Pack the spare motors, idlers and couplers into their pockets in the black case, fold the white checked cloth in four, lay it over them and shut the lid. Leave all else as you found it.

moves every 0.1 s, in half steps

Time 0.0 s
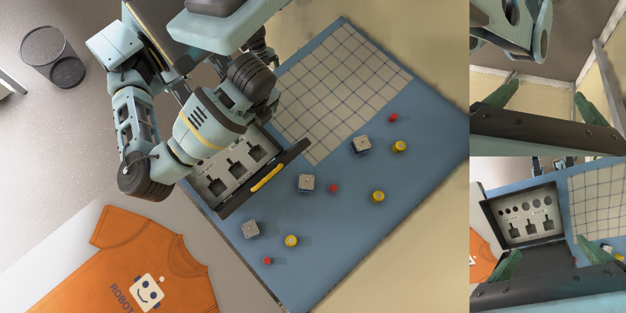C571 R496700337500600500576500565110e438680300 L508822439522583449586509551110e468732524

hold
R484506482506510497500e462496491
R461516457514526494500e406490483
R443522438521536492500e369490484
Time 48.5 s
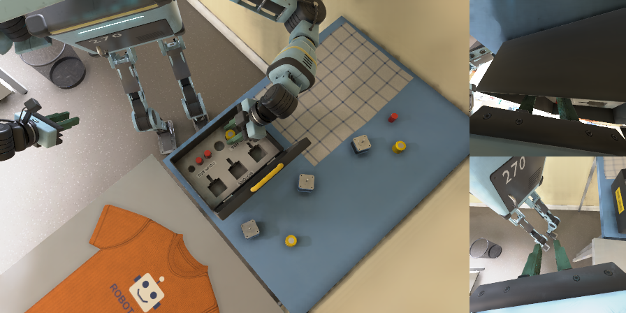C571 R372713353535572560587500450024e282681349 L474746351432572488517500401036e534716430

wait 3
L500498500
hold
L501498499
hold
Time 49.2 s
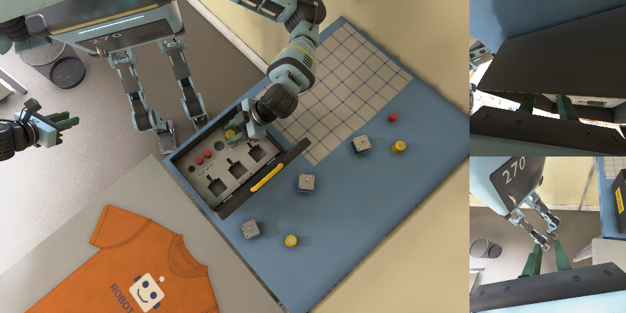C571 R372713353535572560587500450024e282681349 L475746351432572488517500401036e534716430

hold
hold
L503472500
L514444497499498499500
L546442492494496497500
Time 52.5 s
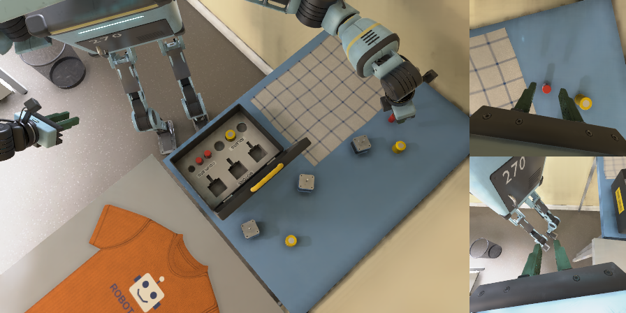C571 R372713353535572560587500450024e282681349 L600746364530595506518500402045e540696424

L499536499
L499528499
L500518500
hold
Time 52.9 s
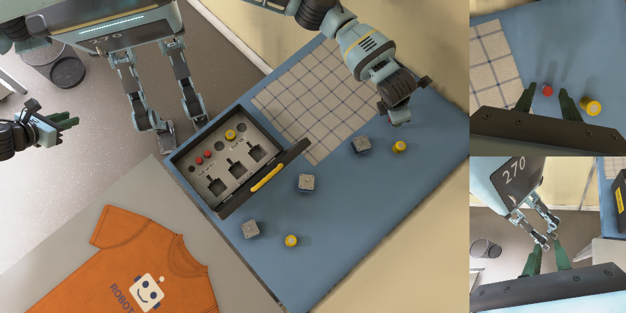C571 R372713353535572560587500450024e282681349 L600753364530595506518500402045e539698424

L500502500
L500500500500500500460
L500500500500500500460
L500500500500500500460
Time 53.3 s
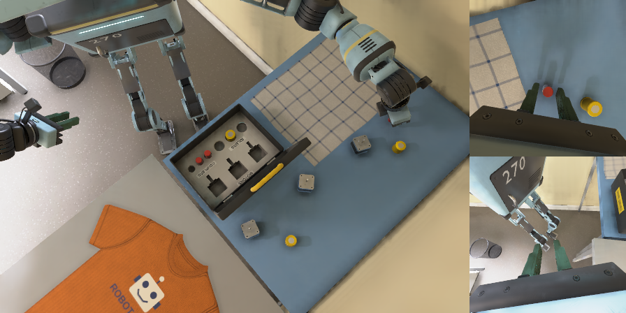C571 R372713353535572560587500450024e282681349 L600753364530595506518500402027e539699424

hold
hold
hold
L500498500
L500488500
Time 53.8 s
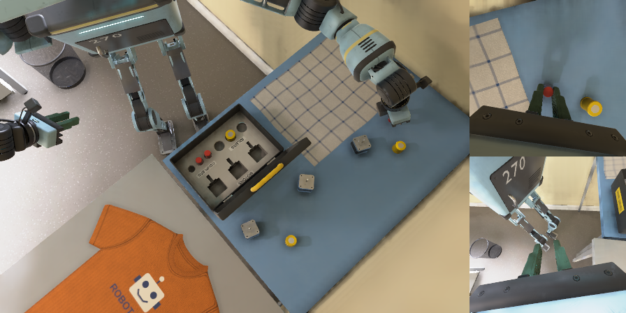C571 R372713353535572560587500450024e282681349 L600753364530595506518500402017e539699424

L500474500
L500458500
L500448500
L500464500
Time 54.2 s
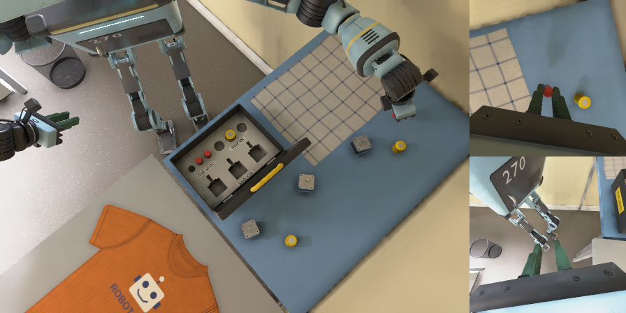C571 R372713353535572560587500450024e282681349 L600743364530595506518500402018e540696424

hold
hold
hold
hold
L461486488496512499500
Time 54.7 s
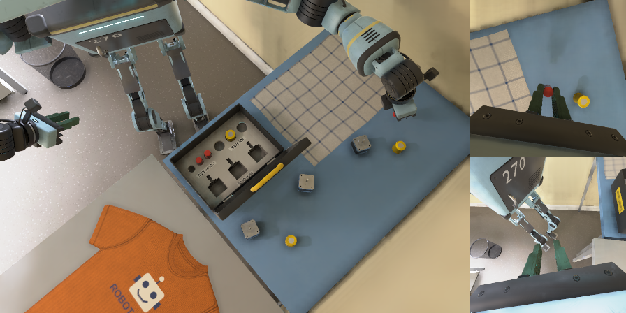C571 R372713353535572560587500450024e282681349 L599743363530595505517500401018e540695424

L423472480493526499500
L405468479494534500500
L399470476493536502500
L395472475493536502500
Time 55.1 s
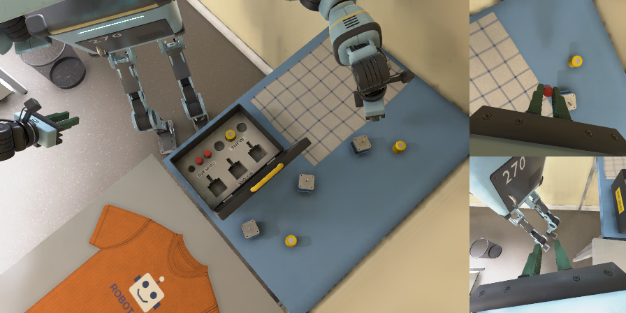C571 R372713353535572560587500450024e282681349 L578736358531595492491494401018e542694436

L395470475493536502500e505482530
L396470476493536502500
L396470476492536500500
L395472475493536499500
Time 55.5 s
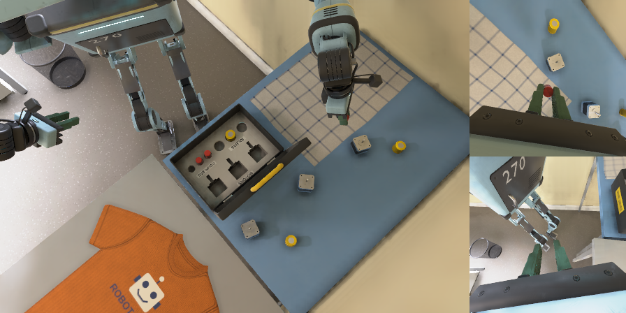C571 R372713353535572560587500450024e282681349 L555729353528594478465489407018e543691441

L395472475494536500500
L393478473494538500500
L393484473496538499500
L395494475499540499500
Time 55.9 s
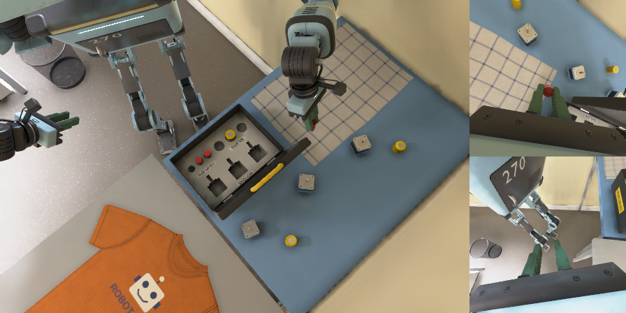C571 R372713353535572560587500450024e282681349 L532725347521592468440487421018e543693437

L395504475501542499500
L393514473503544497500e490522455
L393520473503546494500e486524448
L393520473504546496500e481526441
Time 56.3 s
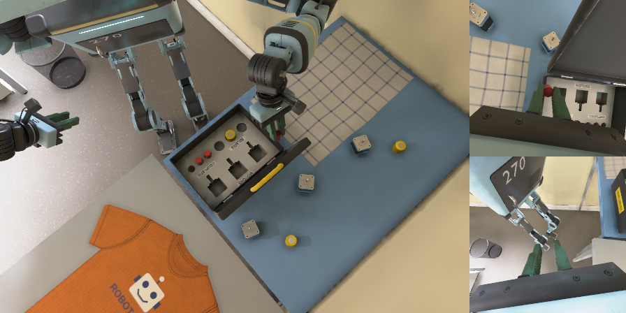C571 R372713353535572560587500450024e282681349 L508728341512593464416490447018e540698426

L393522473504546496500
L393522473504546496500
L395522475504546496500
L395520475504546496500
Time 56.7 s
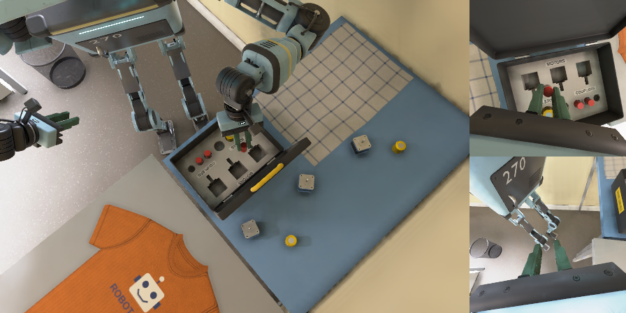C571 R372713353535572560587500450024e282681349 L485733335503594465402495479018e534704411

L393520476503546497500
L393522476501546496500
L395522475503544494500
L393520476504544496500
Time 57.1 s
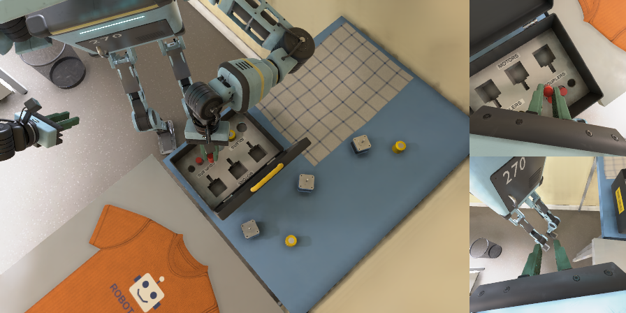C571 R372713353535572560587500450024e282681349 L461738330494595468401499514018e523708396

L397520477504544496500
L427516484503532497500
L460512493501518499500
L484506496
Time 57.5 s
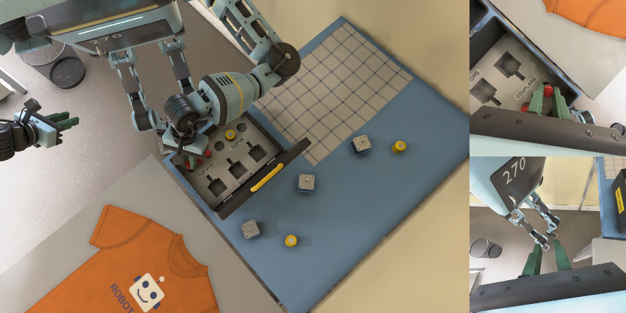C571 R372713353535572560587500450024e282681349 L447741327490595471406500534018e513710386

L496502499499502501500
hold
hold
hold
L506502497
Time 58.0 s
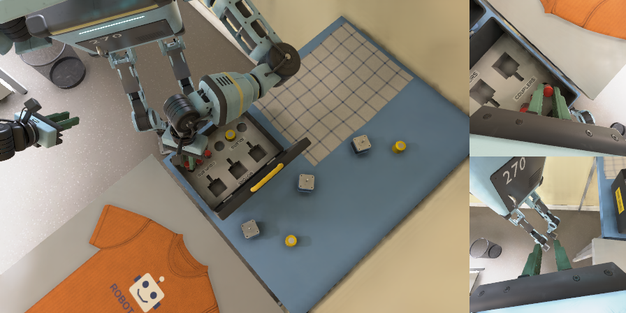C571 R372713353535572560587500450024e282681349 L447741327489595471406500534018e513710386

L508506494
L507508496
L501508499
L500510500
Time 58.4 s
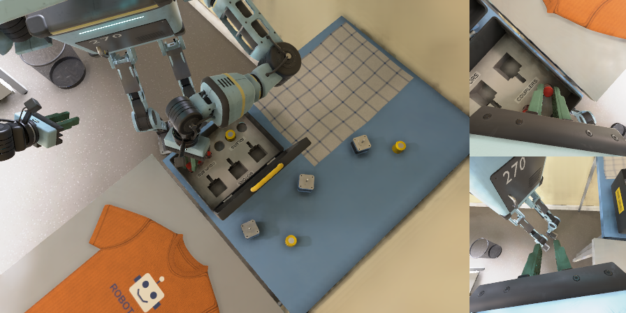C571 R372713353535572560587500450024e282681349 L448743326489595471406500534018e514710387

L500512500
L500514500
L500516500
L501516499
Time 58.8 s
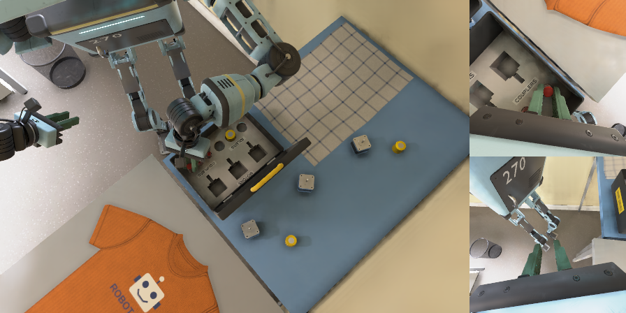C571 R372713353535572560587500450024e282681349 L448745326489595471406500534018e513712387

L501510499
L501502499
hold
hold
L501500499499500499514
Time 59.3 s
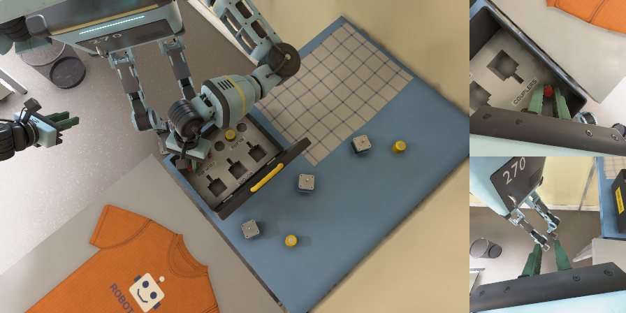C571 R372713353535572560587500450024e282681349 L448747326489595471406500534018e513712388

L501500499499500499507
hold
hold
hold
hold
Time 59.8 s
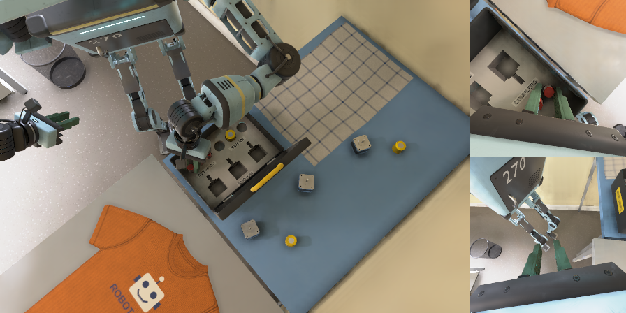C571 R372713353535572560587500450024e282681349 L448747326490595471406500534025e514712388

L500474500
L507450501500498500500
L536448509500492500500
L570460516500486497500
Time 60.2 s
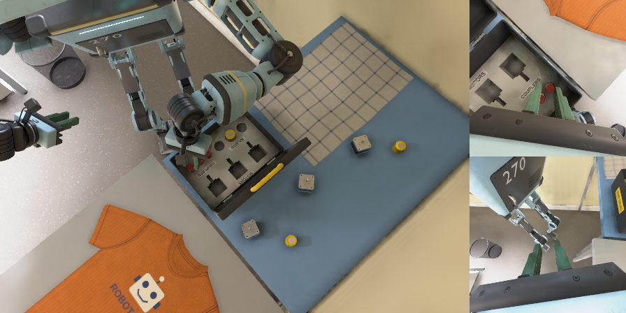C571 R372713353535572560587500450024e282681349 L452739327491595470405501532025e516708388

L591468520497482497500
L600476523497480497500
L601480524498480496500
L603480523498480496531
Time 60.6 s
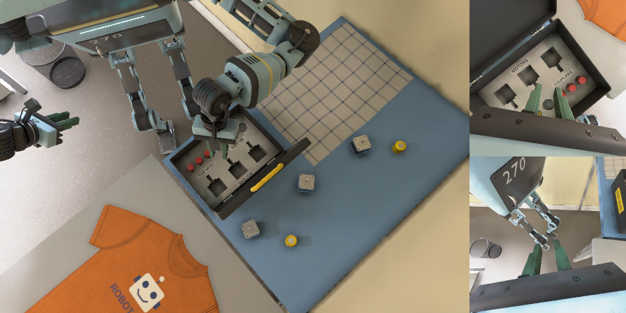C571 R372713353535572560587500450024e282681349 L473733332498595467402504518025e528704400

L603480523497480497500
L601478524497480497500
L601478524498480496500
L601480524498480496500
